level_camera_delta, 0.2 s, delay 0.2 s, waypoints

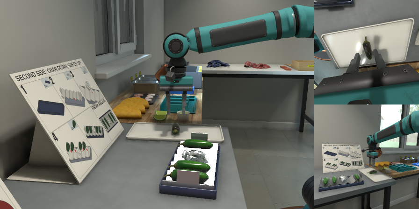R 64 269 1035, 1 100 1, -100 1 6, 40. Camera 359, 0 23 97, 100 1 0

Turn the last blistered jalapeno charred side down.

R493521488524498481500
